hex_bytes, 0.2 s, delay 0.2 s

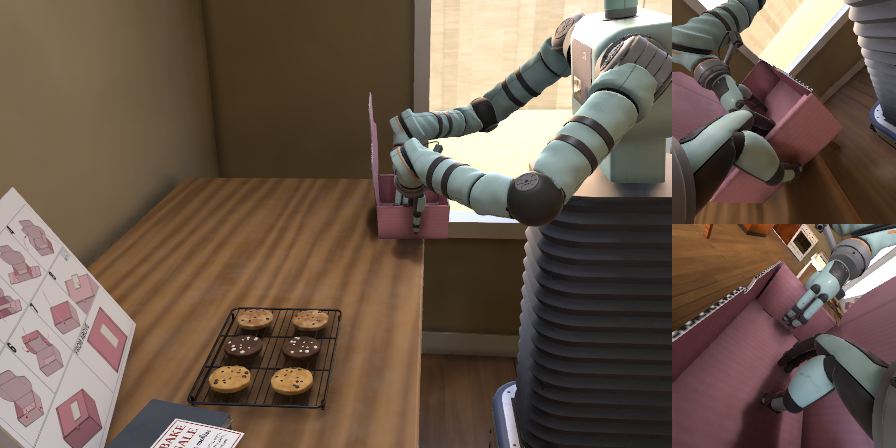R 144 563 1507, 0 100 0, -26 0 -96, 40, tips 13 13 104, 18 66 105, 3 66 105. L 156 551 1378, 0 100 1, -6 1 -100, 28, tips 13 -22 104, 17 -61 105, 4 -63 105. Base. Camera 1378, -1 37 93, 100 3 0

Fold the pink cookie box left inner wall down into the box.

8008008008008008007597FF7F07FE8008008008017E98017F981A7F6800800800E5180E7D8805800821801800800800800800800
